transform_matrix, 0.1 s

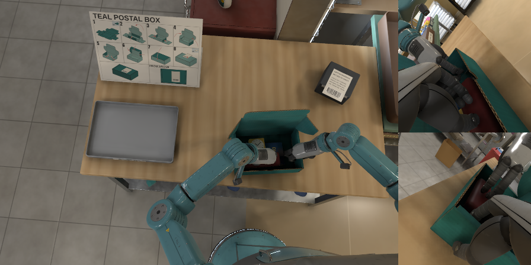R 449 -116 26, 0 -1 -100, 3 100 -1, 7, tips 16 37 121, 20 57 122, 4 62 122. L 446 25 59, 16 -1 -99, -1 100 -1, 20, tips 15 -29 124, 20 -62 124, 4 -67 125. Base. Camera 183 268 1249, 31 -3 -95, -8 -100 0
right matrix: -1.000 0.027 -0.002 0.449 0.027 1.000 -0.007 -0.116 0.001 -0.007 -1.000 0.026; gripper: 0.007; thumb: 0.016 0.037 0.121; index: 0.020 0.057 0.122; middle: 0.004 0.062 0.122
left matrix: -0.987 -0.007 0.158 0.446 -0.009 1.000 -0.007 0.025 -0.158 -0.009 -0.987 0.059; gripper: 0.020; thumb: 0.015 -0.029 0.124; index: 0.020 -0.062 0.124; middle: 0.004 -0.067 0.125
base: 0.000 0.000 0.000

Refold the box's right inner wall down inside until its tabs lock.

right matrix: -1.000 0.025 0.000 0.449 0.025 1.000 -0.001 -0.114 0.000 -0.001 -1.000 0.029; gripper: 0.000; thumb: 0.019 0.059 0.113; index: 0.021 0.049 0.119; middle: 0.004 0.058 0.122
left matrix: -0.988 -0.007 0.155 0.445 -0.008 1.000 -0.006 0.026 -0.155 -0.007 -0.988 0.053; gripper: 0.024; thumb: 0.016 -0.027 0.124; index: 0.021 -0.066 0.125; middle: 0.004 -0.066 0.126
